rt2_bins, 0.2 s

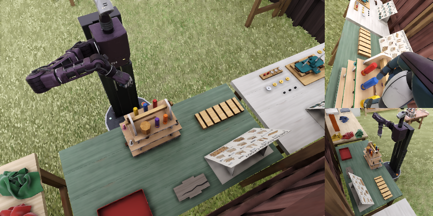R 344 -43 425, 1 1 -100, 53 85 2, 25, tips 13 14 105, 13 65 105, 5 37 62, -8 34 55, -18 33 50. Base. Camera 994 -180 1300, -43 24 -87, 47 88 1

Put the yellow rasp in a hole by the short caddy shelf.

0 112 129 133 128 128 128 177 128 128 128 128 128 128 128 128 128 128 128 128 128 128 128 128 128 128
